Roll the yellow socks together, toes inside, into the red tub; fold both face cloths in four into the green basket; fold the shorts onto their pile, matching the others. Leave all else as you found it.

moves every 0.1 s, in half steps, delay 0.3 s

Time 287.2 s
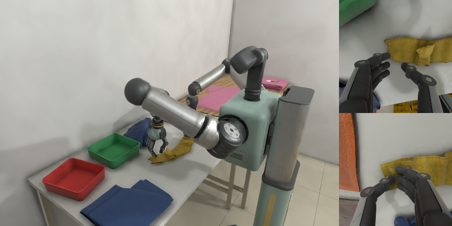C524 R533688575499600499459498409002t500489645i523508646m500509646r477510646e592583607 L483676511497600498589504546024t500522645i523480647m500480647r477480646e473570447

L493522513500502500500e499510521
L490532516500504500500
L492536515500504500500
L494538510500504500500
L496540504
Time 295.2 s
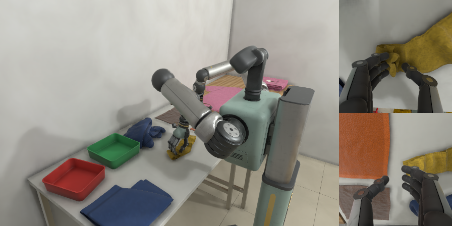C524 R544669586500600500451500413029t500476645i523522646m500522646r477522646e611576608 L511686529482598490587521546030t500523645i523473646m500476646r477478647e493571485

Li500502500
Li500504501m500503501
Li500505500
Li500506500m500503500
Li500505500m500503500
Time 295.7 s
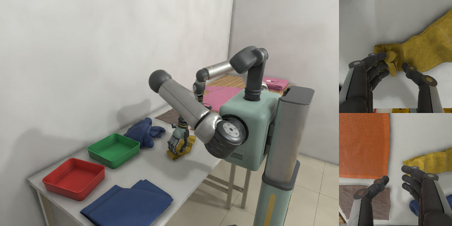C524 R544669586500600500451500413029t500476645i523522646m500522646r477522646e611576608 L512686529485598491587517546030t500523645i523471647m500475646r477479647e491571484

Li500505500m500503500
Lm500503500
Li500503499
hold
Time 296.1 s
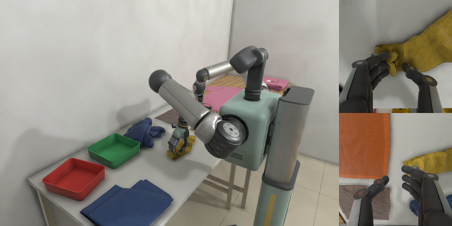C524 R544669586500600500451500413029t500476645i523522646m500522646r477522646e611576608 L512686529485598491587518546027t500523645i523477647m500478647r477479647e491571484

Lm500502499
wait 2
L501494497i500499500
L501488497501500497500m500499500
L504482498
L504478498503500496500
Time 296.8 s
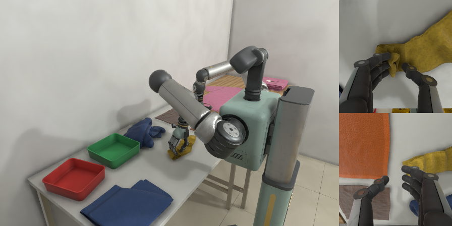C524 R544669586500600500451500413029t500476645i523522646m500522646r477522646e611576608 L512686530485598491587518546025t500523645i523481646m500480646r477479647e491571484

L502478499
L502480499
L504484498502500499500
L503490496501500497500
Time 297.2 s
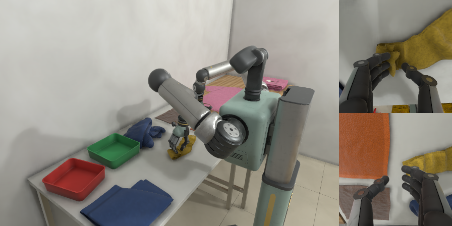C524 R544669586500600500451500413029t500476645i523522646m500522646r477522646e611576608 L512682530487599493587515546026t500523645i523480646m500480646r477479647e490569481

L501494497
hold
hold
hold
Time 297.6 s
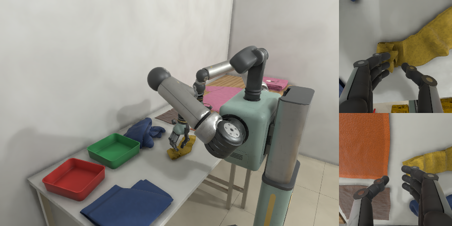C524 R544669586500600500451500413029t500476645i523522646m500522646r477522646e611576608 L512679530488599493588514546026t500523645i523480646m500480646r477479647e490568480

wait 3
L498498496
L492494493504500494500
L485490488508500485500
L475486481513502478500
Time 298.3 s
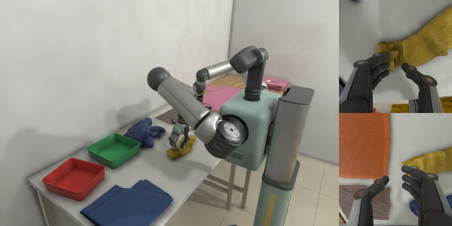C524 R544669586500600500451500413029t500476645i523522646m500522646r477522646e611576608 L512679530488599493588514546026t500523645i523480646m500480646r477479647e490568479

L468482480515502472500
L467480479516502470500
L468482480515502468500
L468492480515502468500
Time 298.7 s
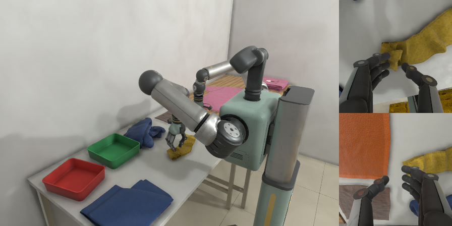C524 R544669586500600500451500413029t500476645i523522646m500522646r477522646e611576608 L507676527504600502589496546026t500523645i523480646m500480646r477479647e479569464

L469500482516502470500
L471502483515502472500
L474504484511502474500
L480504488508502480500
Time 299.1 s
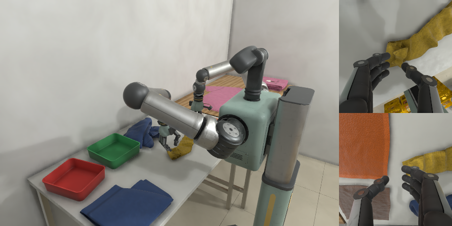C524 R544669586500600500451500413029t500476645i523522646m500522646r477522646e611576608 L501674524524596511586473543026t500523645i523480646m500480646r477479647e471574448

R502498499 L487504491506500486500
L496502496505500493500
hold
hold
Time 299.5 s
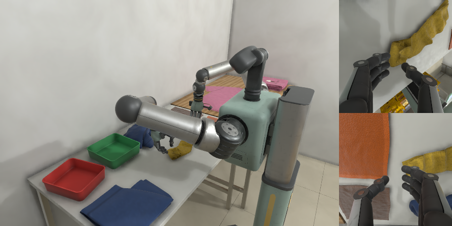C524 R544669586500600500451500413029t500476645i523522646m500522646r477522646e611576608 L496675521542589519580454539026t500523645i523480646m500480646r477479647e466583435

hold
hold
L504504500497500504500t500502500i500498500m500498500r500498500e504490516
L513512503496500509500
L518520504494500514500
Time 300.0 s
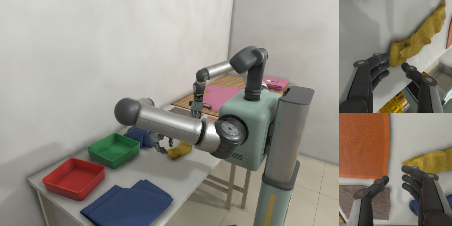C524 R544669586500600500451500413029t500476645i523522646m500522646r477522646e611576608 L496676521543588520579453538026t500523645i523480646m500480646r477479647e465583434

L521528505492500515500
L521532505493500513500
L516532505497500508500
L513528503
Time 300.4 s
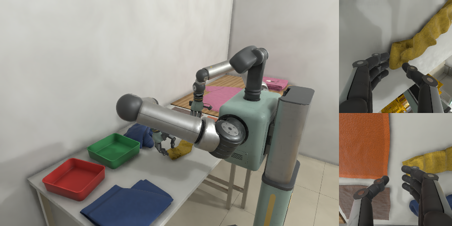C524 R544669586500600500451500413029t500476645i523522646m500522646r477522646e611576608 L498679522536592517583461540029t500524645i523478646m500478646r477477647e466581438

L507520501
L504510498
hold
hold
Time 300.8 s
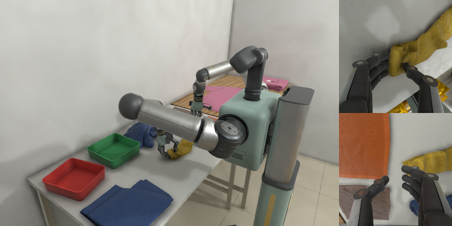C524 R544669586500600500451500413029t500476645i523522646m500522646r477522646e611576608 L501687523531594514585465541029t500525645i523478646m500478646r477477647e466584446

L502500499
hold
hold
L501498497
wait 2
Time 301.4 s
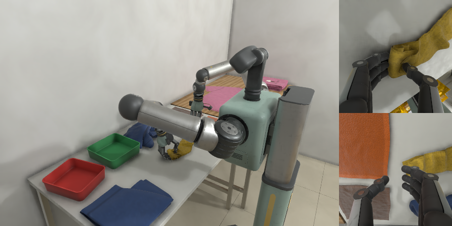C524 R544669586500600500451500413029t500476645i523522646m500522646r477522646e611576608 L502687523531594515585465541030t500525645i523478646m500478646r477477647e466584446

hold
Lt500496500i500503500m500503500r500504500
Lt500495500i500504500m500504500r500505500
Lm500504500r500505500
L502500499t500495500i500504500m500504500r500505500
Lt500495500i500504500m500504500r500505500
Lt500495500i500504500m500504500r500505500
Lt500495500i500504500m500505500r500505500
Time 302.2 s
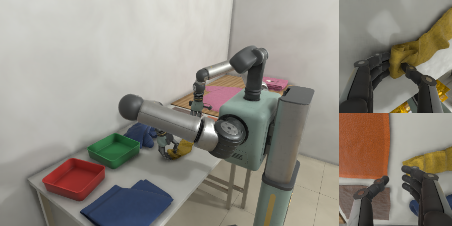C524 R544669586500600500451500413029t500476645i523522646m500522646r477522646e611576608 L502687523531594515585465541022t500521645i523481646m500481646r477481647e466584446

Lt500495500i500504500m500505500r500505500
Lt500494500i500504500m500505500r500505500
Li500504500m500505500
Lt500493497i500503499m500503499r500504498
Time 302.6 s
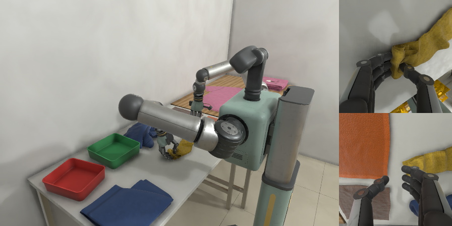C524 R544669586500600500451500413029t500476645i523522646m500522646r477522646e611576608 L502687523531594515585465541014t500517645i523485646m500485647r477486647e466584446

Lt500484493i500507498m500508497r500509497
Lt500481491i500509497m500510496r500510496
L501502497t500486494i500506498m500508497r500507498
Lt500489495i500503499m500508497
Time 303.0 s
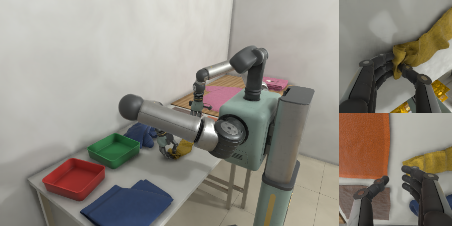C524 R544669586500600500451500413029t500476645i523522646m500522646r477522646e611576608 L502687523531594515585465541008t500513646i523489646m500488647r477490647e466584446

L502502499t500492496i500501500m500507498r500503499
L502502499t500493497i500499500m500506498r500502499
Lt500495498r500501499
L504502498t500496499i500499501m500505499r500501500
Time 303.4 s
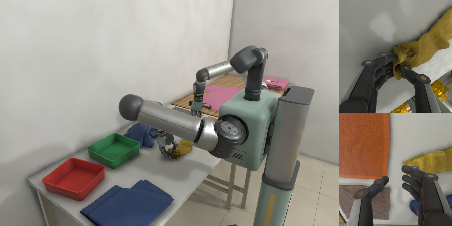C524 R544669586500600500451500413029t500476645i523522646m500522646r477522646e611576608 L502687524531594515585465541005t500510644i523494645m500488647r477494646e466584446

Li500499501r500501500
L502502499
Lt500496499
Lt500497499m500504499r500501500
Lt500498499i500499500
Lt500499500
Lm500503499r500501500
L504498498499498503500t500493497i500502499m500506498r500504499
L504494498496498506500t500484492i500507497m500511495r500508496
L504488500496498509500t500476487i500511495m500515493r500513494
L508482503495496512500i500510495m500516493
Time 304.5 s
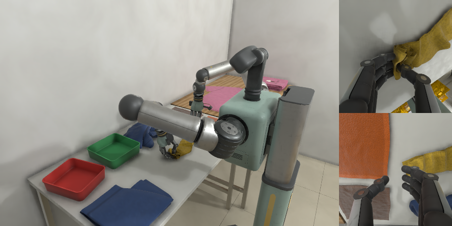C524 R544669586500600500451500413029t500476645i523522646m500522646r477522646e611576608 L502688524531594515585465541006t500511645i523491646m500488647r477492647e466585446

L508480503493494513500t500478487
L507480501493494513500i500505498
L506480504494494514500
L509482504495496512500
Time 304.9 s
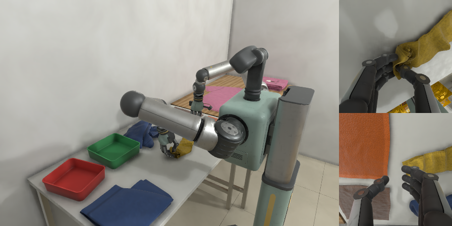C524 R544669586500600500451500413029t500476645i523522646m500522646r477522646e611576608 L502685524525596512586472544004t500508644i523497643m500487647r477496645e468581449

L510484506493496513500t500479488
L510486506493494513500
L513486507493492513500
L513488509493494513500
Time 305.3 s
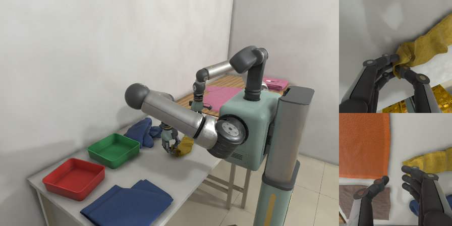C524 R544669586500600500451500413029t500476645i523522646m500522646r477522646e611576608 L504681525515598508586483548004t500508644i523499643m500487647r477497645e472576455

L514490511492494511500
L513492509492494511500
L511492508495494512500
L511492508494494510500
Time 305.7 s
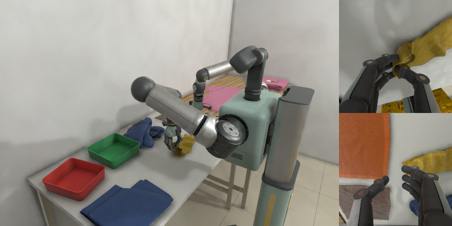C524 R544669586500600500451500413029t500476645i523522646m500522646r477522646e611576608 L507679528504600502584495554003t500507643i523499643m500486647r477498645e478571465

L510494506495496507500
L509494504496498506500
hold
hold
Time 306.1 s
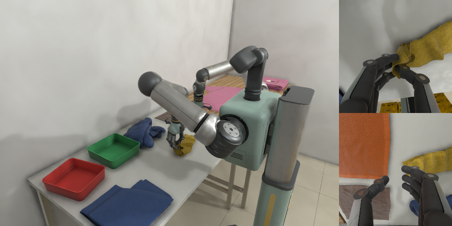C524 R544669587500600500451500413029t500476645i523522646m500522646r477522646e611576608 L509677530497600497582504557003t500507643i523499643m500486648r477498644e484569473

hold
hold
hold
L504500503499498503500
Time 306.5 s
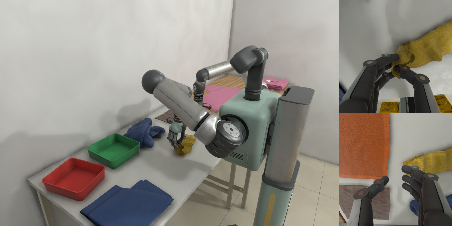C524 R544669587500600500451500413029t500476645i523522646m500522646r477522646e611576608 L510677530495600495581507558003t500507643i523498643m500486648r477498644e485569474

L507502505496496506500
L512504510495494507500
L514504511495492507500
L515506512493492508500
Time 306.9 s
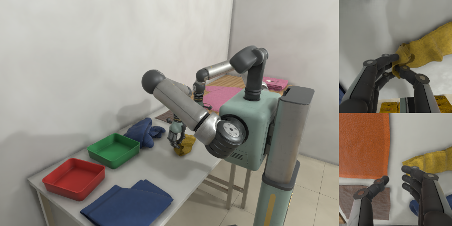C524 R544669586500600500451500413029t500476645i523522646m500522646r477522646e611576608 L510677531494600495581508559003t500507643i523498643m500486648r477498644e486569476

L514506511494492510500
L514508511494492510500
L513510513493492508500
L513512512493492508500
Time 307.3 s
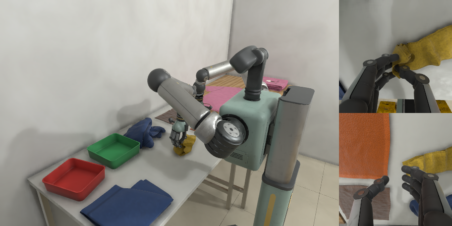C524 R544669587500600500451500413029t500476645i523522646m500522646r477522646e611576608 L512678534489599490577515562003t500506643i523498643m500486648r477498644e491570483

L513512512493492508500i500505498
L512512510495492507500
L512514510495494507500
L508512507496496506500r500508496
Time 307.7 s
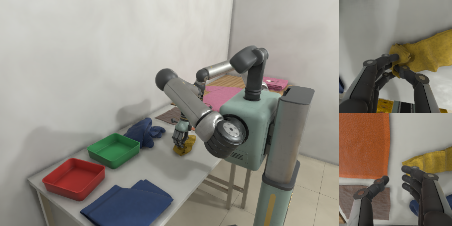C524 R544669587500600500451500413029t500476645i523522646m500522646r477522646e611576608 L515680537483597484572523565003t500506643i523498643m500486648r477498644e498572491

L504508504497496504500
L502504499
hold
hold
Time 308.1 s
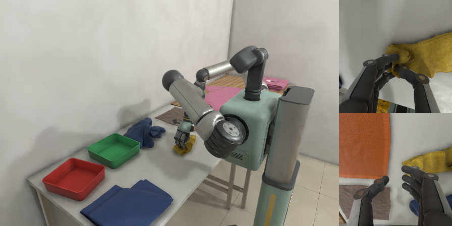C524 R544669587500600500451500413029t500476645i523522646m500522646r477522646e611576608 L517683539479595478567531568003t500506643i523499643m500485648r477498644e505575498

hold
hold
hold
hold
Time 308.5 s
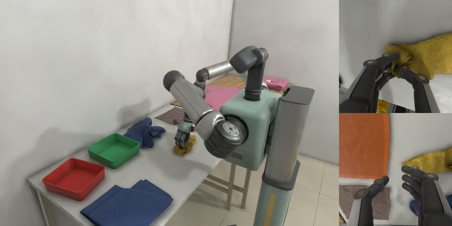C524 R544669587500600500451500413029t500476645i523522646m500522646r477522646e611576608 L517684539479595478566531568003t500506643i523499643m500485648r477498644e505576498

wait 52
L502502499502498499500t500481489i500504498
L504504503504498498500t500490494i500498500m500512495r500500499
L504504503506498495500t500507500i500487503m500500498r500488502
L504504503507496492500t500517502i500482503m500493499r500483502
L504502503508496494500t500519502i500481503m500492499r500481502
L504502503508498494500t500518502i500484501m500492499r500484501
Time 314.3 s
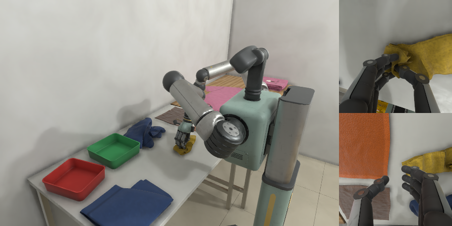C524 R544669587500600500451500413029t500476645i523522646m500522646r477522646e611576608 L518684540480596479566529569004t500506643i523497644m500485648r477497645e505576498

L505500502508500494500t500510501i500492500m500496500r500488500
L505500502507498492500t500503500i500498500m500499500r500497500
L504500504509498491500t500499500i500501500r500502500
L504500503510498493500t500496499r500502500
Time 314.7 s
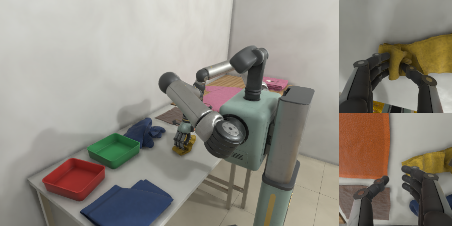C524 R544669587500600500451500413029t500476645i523522646m500522646r477522646e611576608 L519685541486598484566521572029t500524645i523477647m500477646r477477647e501577495

L505498502508498494500t500492498i500503499m500504499r500504499
L504498503506498495500t500488497i500506499m500506499r500506499
L503500501504500496500t500491498i500505499m500505499r500505499
L502500499503500496500t500496499
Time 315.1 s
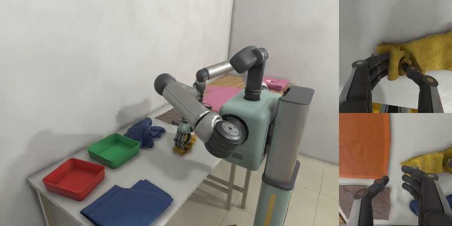C524 R544669586500600500451500413029t500476645i523522646m500522646r477522646e611576608 L520685542491599490566513574029t500524645i523477646m500477646r477476647e496577492

Lm500502500
Lt500501501i500501500r500501500
Lt500502502i500500501m500500501
Lt500503502r500500501
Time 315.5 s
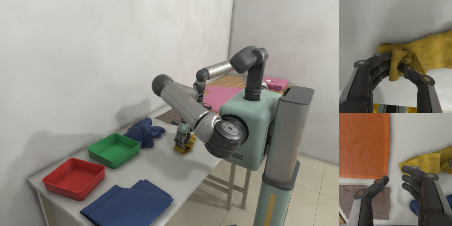C524 R544669587500600500451500413029t500476645i523522646m500522646r477522646e611576608 L520685543494600493566509575017t500515643i523481646m500481646r477480646e493578490

Lt500502501
Lm500501500
Li500501500r500501500
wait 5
Lt500501500
hold
L501498497
L502492499502500499500
L502486499
L501480497
L501476497502500499500e504484494
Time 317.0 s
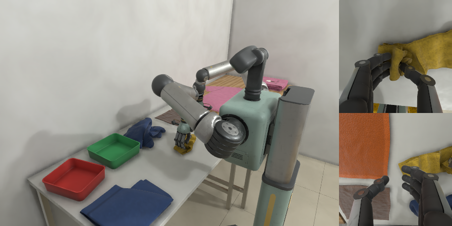C524 R544669587500600500451500413029t500476645i523522646m500522646r477522646e611576608 L520685543495600493566509575020t500519644i523482646m500482646r477481646e493578490

L502476499e503484492
L502480499e502488495
L501484497t500502500i500499500m500499500
L499488498502500499500t500505500i500496500m500496500r500497500
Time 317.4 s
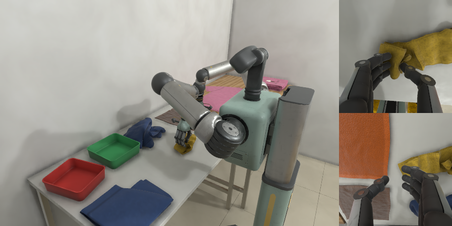C524 R544669586500600500451500413029t500476645i523522646m500522646r477522646e611576608 L521680544495600494566508575020t500519645i523482646m500482646r477481646e493574488

hold
hold
hold
hold
